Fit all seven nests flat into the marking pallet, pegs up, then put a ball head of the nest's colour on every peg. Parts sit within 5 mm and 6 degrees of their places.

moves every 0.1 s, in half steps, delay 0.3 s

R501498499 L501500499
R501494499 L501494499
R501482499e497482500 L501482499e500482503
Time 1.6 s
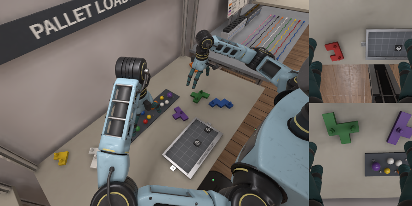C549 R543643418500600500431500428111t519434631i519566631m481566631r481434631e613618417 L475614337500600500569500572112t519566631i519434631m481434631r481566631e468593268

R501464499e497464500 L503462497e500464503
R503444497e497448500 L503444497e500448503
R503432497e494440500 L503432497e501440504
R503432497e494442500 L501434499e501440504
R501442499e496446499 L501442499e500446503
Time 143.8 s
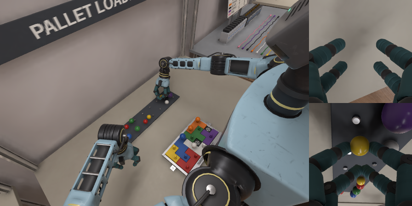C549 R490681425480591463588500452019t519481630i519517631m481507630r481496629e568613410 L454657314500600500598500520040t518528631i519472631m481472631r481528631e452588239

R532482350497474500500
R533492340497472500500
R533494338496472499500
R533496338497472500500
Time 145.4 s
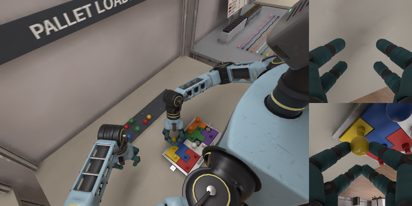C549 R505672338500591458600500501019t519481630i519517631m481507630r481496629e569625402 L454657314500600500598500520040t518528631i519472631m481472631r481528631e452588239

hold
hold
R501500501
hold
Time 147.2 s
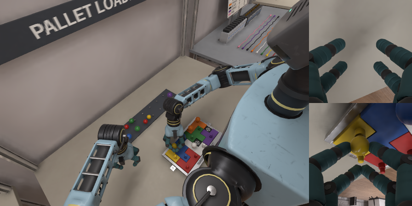C549 R505678337501591458600500502019t519481630i519517631m481507630r481496629e569627401 L454657314500600500598500520040t518528631i519472631m481472631r481528631e452588239

hold
hold
Rt500504499i500493498m500494498r500506498
Rt501500500i500501500m500499500r500499500
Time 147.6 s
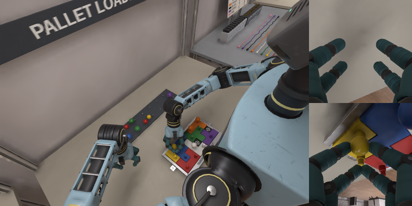C549 R505680337501591458600500502019t519482630i519517631m481507630r481496629e569627401 L454657314500600500598500520040t518528631i519472631m481472631r481528631e452588239

Rt500498500i500502500m500502500r500498500
Rt500496500i500504500m500504500r500496500
Rt500492500i500507500m500514500r500487500
Rt500491500i500508500m500514501r500484501
Rt500497500i500503500m500512501r500485501
Rt500502500
R503488500
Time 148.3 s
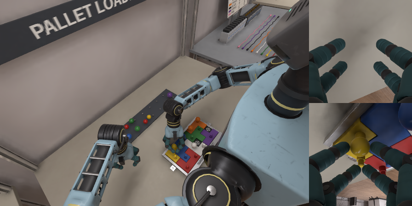C549 R505680337501591458600500502031t519475631i519523631m481515630r481488630e569627401 L454657314500600500598500520040t518528631i519472631m481472631r481528631e452588239

R503468500m500502500
R496448510500502500500t500500501i500501500m500503500r500498500
R483432525500508500500i500501500m500502500r500498500
R459440552500516500500
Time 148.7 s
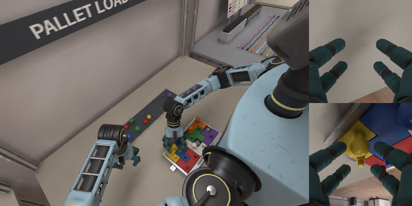C549 R505679337501591458600500502033t519475631i519525631m481523631r481477631e569627401 L454657314500600500598500520040t518528631i519472631m481472631r481528631e452588239

R433466580500526500500t500499500
R413492603500534500500
R405508614500538500500
R400516618500540500500
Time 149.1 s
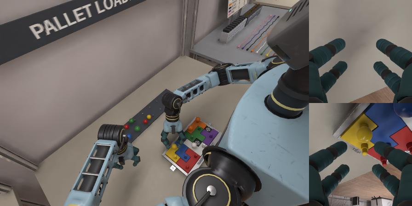C549 R501670342498591458600500496034t519475631i519526631m481525631r481475631e568623403 L454657314500600500598500520040t518528631i519472631m481472631r481528631e452588239

R402522620501540501500
R402524617501540501500
R406526613501538501500
R419524597503534503500
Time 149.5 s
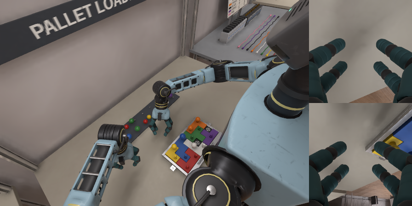C549 R485671360491590458597499476035t519474631i519526631m481525631r481475631e563620403 L454657314500600500598500520040t518528631i519472631m481472631r481528631e452588239

R439520577503526503500
R460514551503518503500
R480506528
hold
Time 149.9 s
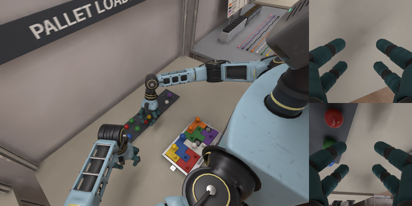C549 R470675378483590461590498457035t519474631i519526631m481525631r481474631e555617399 L454657314500600500598500520040t518528631i519472631m481472631r481528631e452588239

hold
hold
hold
R500512494
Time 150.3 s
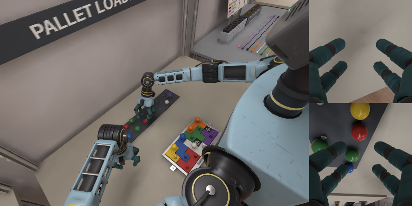C549 R466676383480591463588499452035t519474631i519526631m481525631r481474631e553616398 L454657314500600500598500520040t518528631i519472631m481472631r481528631e452588239

R497526492
R496540487
R497548489
R499544490
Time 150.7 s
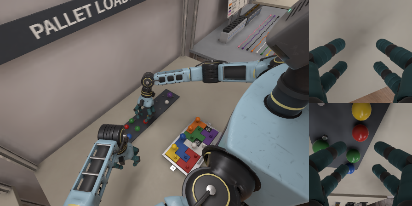C549 R465678383480591463588500452035t519474631i519526631m481525631r481474631e552617397 L454657314500600500598500520040t518528631i519472631m481472631r481528631e452588239

R500534494
R501520496
hold
hold
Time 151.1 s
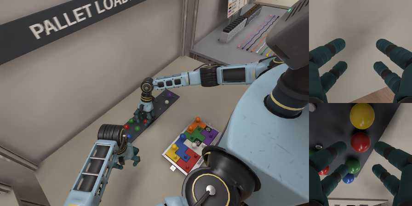C549 R464685381480591463588500452035t519474631i519526631m481525631r481474631e550618393 L454657314500600500598500520040t518528631i519472631m481472631r481528631e452588239

Rt500505500i500495500m500495500r500505500
hold
Rt500505500m500495500r500505500
Rt500505500i500495500m500495500r500505500
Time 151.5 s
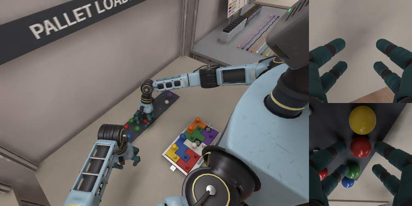C549 R464687381480591463588500452034t519475631i519525631m481525631r481475631e550619392 L454657314500600500598500520040t518528631i519472631m481472631r481528631e452588239

Rt500505500i500495500m500495500r500505500
Rt500501500i500499500m500495500r500505500
Ri500501500m500495500r500505500
Rm500495500r500505500
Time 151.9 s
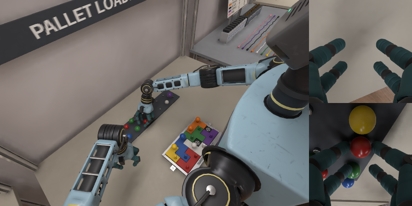C549 R464687381480591463588500452024t519480632i519521631m481519631r481481631e550619392 L454657314500600500598500520040t518528631i519472631m481472631r481528631e452588239

Rm500495500r500505500
Ri500499500m500495500r500505500
Rm500495500r500505500
Rm500495500r500505500
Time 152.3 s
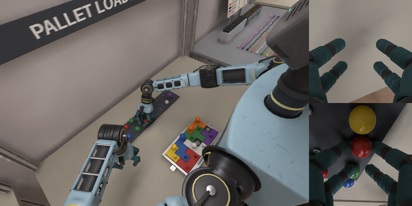C549 R464687381480591463588500452026t519480631i519522631m481513631r481487631e550619392 L454657314500600500598500520040t518528631i519472631m481472631r481528631e452588239

Rm500495500r500505500
Rm500495500r500505500
Rt500504499i500494498m500496498r500504498
Rt500507498i500490497m500493496r500507496
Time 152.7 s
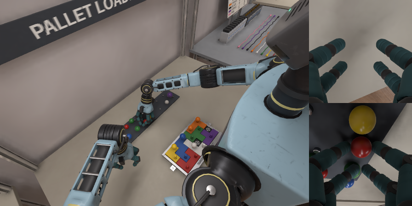C549 R464687381480591463588500452026t519480631i519522632m481508631r481492631e550619392 L454657314500600500598500520040t518528631i519472631m481472631r481528631e452588239

Rt500506499i500492498m500495497r500505497
Rt500506498i500492498m500495497r500506497
Ri500491498m500495498
Rm500494497
Ri500490497r500506497
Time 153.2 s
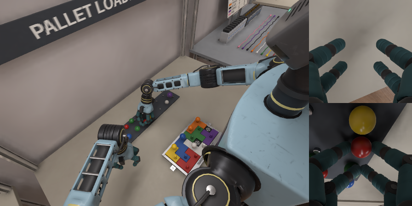C549 R464687381480591463588500452023t519481631i519521631m481506630r481494630e550619392 L454657314500600500598500520040t518528631i519472631m481472631r481528631e452588239

hold
Ri500489497m500493497r500507497
Rt500506498
R503486500
R503464500r500508497
R510438493t500507498m500492497
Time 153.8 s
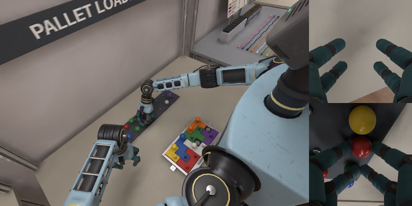C549 R464687381480591463588500452022t519482631i519520631m481506630r481494630e550619392 L454657314500600500598500520040t518528631i519472631m481472631r481528631e452588239

R521414479500498500500i500488496
R540414452500496500500t500508498i500487496m500490496r500509496e539500540
R568438418500490500500t500509497i500485495m500489494r500511494
R592466389500486500500t500510497i500484495m500488494r500512494
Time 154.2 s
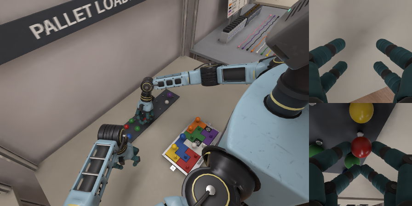C549 R465679380480591463588500452022t519482631i519520631m481506630r481494631e552617396 L454657314500600500598500520040t518528631i519472631m481472631r481528631e452588239

R607484372499484499500i500483494m500487493r500513493
R611492365497484500500
R612494363496484499500
R611496362497484497500
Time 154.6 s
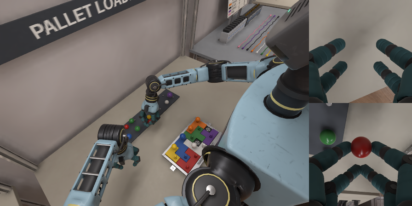C549 R477671364481591463590501457022t519482631i519520631m481506630r481494630e562620402 L454657314500600500598500520040t518528631i519472631m481472631r481528631e452588239

R611494362497484497500
R612496361499484499500
R614494362499484499500
R607498369499484499500
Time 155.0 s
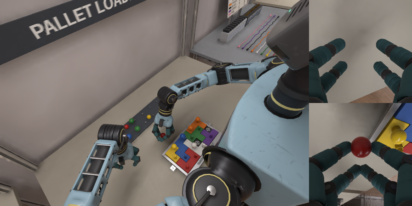C549 R494670342485591461594501465022t519482631i519520631m481505630r481494630e568625402 L454657314500600500598500520040t518528631i519472631m481472631r481528631e452588239

R597504382497486500500
R575518408497488500500
R550536442
R526540472
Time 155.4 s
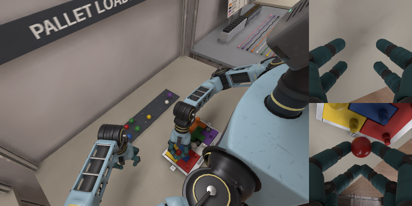C549 R511670320488591460596501473022t519482631i519520631m481505630r481494630e568630398 L454657314500600500598500520040t518528631i519472631m481472631r481528631e452588239

R513530490
hold
R503504500
hold
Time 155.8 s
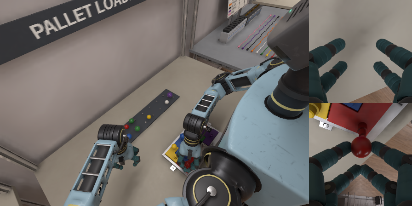C549 R517675312490591459597500476022t519482631i519520631m481505630r481494630e570633395 L454657314500600500598500520040t518528631i519472631m481472631r481528631e452588239

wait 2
R503502500
R503506500
R503510500
R503512500
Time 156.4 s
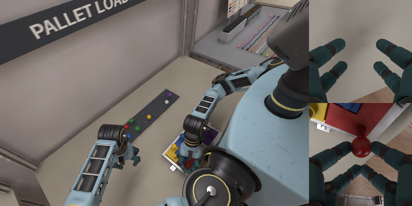C549 R517676312490591459597500476022t519482631i519520631m481505630r481494630e570634395 L454657314500600500598500520040t518528631i519472631m481472631r481528631e452588239

R503512500
R503510500
R503510500
R503510500
